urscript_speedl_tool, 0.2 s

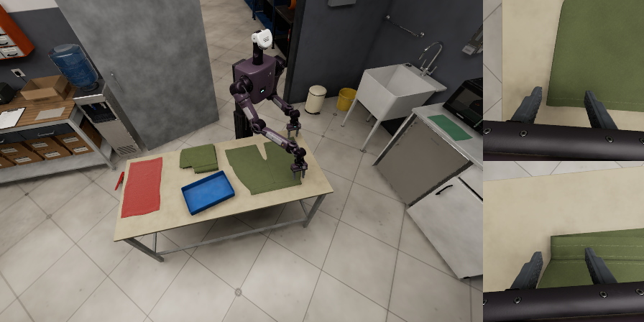R 371 1276 822, 7 94 -33, -98 0 -22, 60. L 394 1275 1251, 5 98 -20, -98 0 -21, 60. Base. Camera 1329, -3 79 61, 100 4 0

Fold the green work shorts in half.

speedl(in_tool([-0.009, -0.004, 0.024, 0.00, 0.00, 0.00]), a=5) # right
rq_move(116) # right
speedl(in_tool([-0.009, -0.003, 0.025, 0.00, 0.00, 0.00]), a=5) # left
rq_move(116) # left
set_base([0.000, 0.000, 0.00])
